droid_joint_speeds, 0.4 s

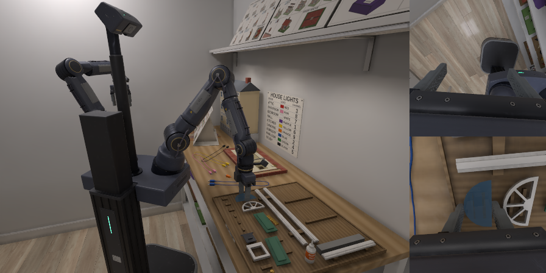R joints 53 21 -49 120 38 31 -73, 39 -528 910, 0 0 -100, -81 -58 0, 49. L joints -6 -9 -4 99 -21 90 2, 322 311 1230, 0 0 -100, 0 -100 0, 110. Torso joints 588. Base. Camera -807 -672 1471, 89 34 -32, 34 -94 -3

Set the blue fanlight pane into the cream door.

[-0.08, -0.06, -0.07, 0.01, -0.09, 0.03, 0.08, 0.64, 0.00, 0.00, 0.00, 0.00, 0.00, 0.00, 0.00, 0.00, 0.000, 0.000, 0.000, 0.000]
